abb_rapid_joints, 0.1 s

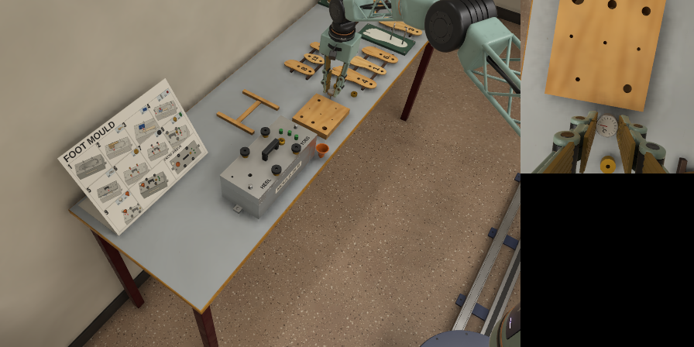R joints 28 73 47 0 60 -120, 972 -497 59, 0 0 -100, 100 4 0, 30. Torso joints 204. Base. Camera 431 728 1187, 36 -50 -79, -81 -59 1
MoveAbsJ [27.8,73.2,47.0,0.2,59.6,-120.2], vmax, fine, tool0;
g_MoveTo 30.1;
Set_torso [203.6];
Set_base [0.0,0.0,0.0];

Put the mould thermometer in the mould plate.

MoveAbsJ [27.7,71.9,47.8,0.1,60.1,-118.8], vmax, fine, tool0;
g_MoveTo 20.6;
